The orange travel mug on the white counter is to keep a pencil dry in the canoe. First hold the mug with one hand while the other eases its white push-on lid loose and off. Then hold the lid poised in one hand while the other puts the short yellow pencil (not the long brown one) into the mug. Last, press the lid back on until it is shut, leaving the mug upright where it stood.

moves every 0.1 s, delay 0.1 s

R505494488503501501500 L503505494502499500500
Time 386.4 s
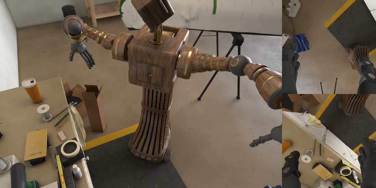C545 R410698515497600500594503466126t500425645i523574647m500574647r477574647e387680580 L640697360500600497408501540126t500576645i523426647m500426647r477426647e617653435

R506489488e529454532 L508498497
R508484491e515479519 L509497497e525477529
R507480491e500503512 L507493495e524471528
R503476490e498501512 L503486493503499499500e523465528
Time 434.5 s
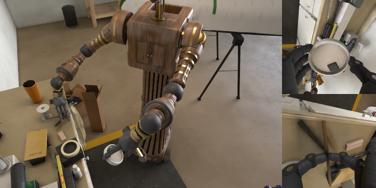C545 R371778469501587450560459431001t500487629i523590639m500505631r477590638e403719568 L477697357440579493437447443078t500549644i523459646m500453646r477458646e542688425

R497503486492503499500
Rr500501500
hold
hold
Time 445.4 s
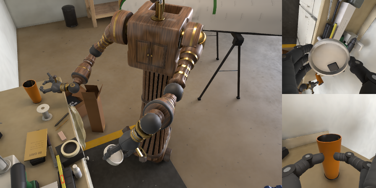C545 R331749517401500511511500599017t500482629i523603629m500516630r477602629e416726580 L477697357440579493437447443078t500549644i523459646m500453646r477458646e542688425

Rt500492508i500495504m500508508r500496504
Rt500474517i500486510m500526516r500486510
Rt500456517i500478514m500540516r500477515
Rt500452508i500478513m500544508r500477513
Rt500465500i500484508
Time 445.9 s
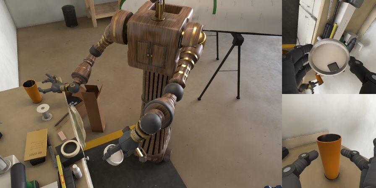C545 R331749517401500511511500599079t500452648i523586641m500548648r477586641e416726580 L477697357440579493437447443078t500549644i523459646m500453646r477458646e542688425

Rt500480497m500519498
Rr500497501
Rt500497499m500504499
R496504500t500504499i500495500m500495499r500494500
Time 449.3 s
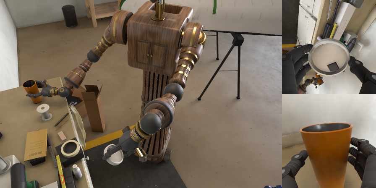C545 R310762519401501511511500599087t500445645i523551647m500550647r477548647e414729567 L477697357440579493437447443078t500549644i523459646m500453646r477458646e542688425

Rt500504500i500496500m500495500r500495500
Rt500504500i500495500m500495500r500495500
Rt500504500i500495500m500495500r500495500
Rt500505500i500495500m500495500r500495500
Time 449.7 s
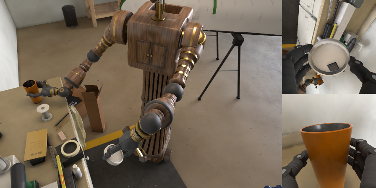C545 R310762519401501511511500599078t500449645i523546647m500544647r477543647e414729567 L477697357440579493437447443078t500549644i523459646m500453646r477458646e542688425

Rt500505500i500495500m500495500r500495500
Rt500499500i500495500m500499500r500499500
Rt500511500m500495500r500495500
Rt500532495i500486498m500485498r500485498
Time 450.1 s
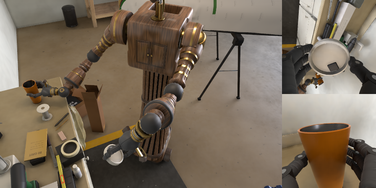C545 R310762520401501511511500599074t500450645i523543647m500542647r477540647e414729567 L477697357440579493437447443078t500549644i523459646m500453646r477458646e542688425

Rt500549486i500477496m500476495r500476495
Rt500550483i500473495m500473494r500473494
Rt500551482i500471494m500471494r500471493
hold
R496501502t500550483
R496499501
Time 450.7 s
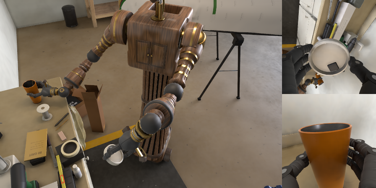C545 R309762519401501511511500599069t500454644i523542647m500541647r477539647e414729567 L477697357440579493437447443078t500549644i523459646m500453646r477458646e542688425

R496494500500500501500
R497485498500499502500
R498477493501497503500
R500469483502494504500
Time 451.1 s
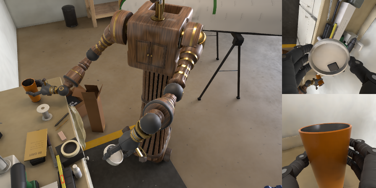C545 R309756518400499509509499600069t500454644i523542647m500541647r477539647e412727569 L477697357440579493437447443078t500549644i523459646m500453646r477458646e542688425

R502465474504491506500
R505465465506487508500
R508467458506484509500
R512470455506482509500
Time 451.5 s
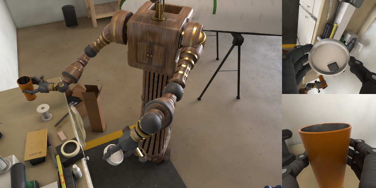C545 R313740505401491491492492599069t500454644i523542647m500541647r477539647e408722573 L477697357440579493437447443078t500549644i523459646m500453646r477458646e542688425

R516473455507482509500
R520476455508482509500
R522480455507481508500
R525485455507481506500
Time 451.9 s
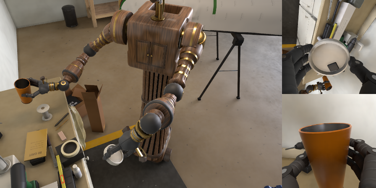C545 R324726480411481458463477590069t500454644i523542647m500541647r477539646e407720574 L477697357440579493437447443078t500549644i523459646m500453646r477458646e542688425

R528489455508480505500
R530493456507480504500
R531496457507480504500
R533500458507480503500
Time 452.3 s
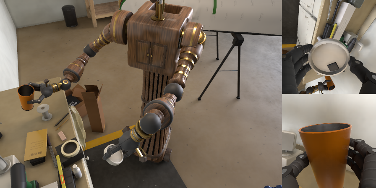C545 R338721462427482434441467574069t500454644i523542647m500541647r477539646e407721573 L477697357440579493437447443078t500549644i523459646m500453646r477458646e542688425

R534502458507480502500
R534502459506480503500
R535502459506480503500
R535503459506481503500
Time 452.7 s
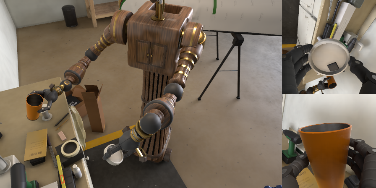C545 R357720442453487413423459548069t500454644i523542647m500541647r477539646e410726567 L477697357440579493437447443078t500549644i523459646m500453646r477458646e542688425

R535503460505482503500
R534504459505482504500
R533504458505482504500
R533503457504483504500
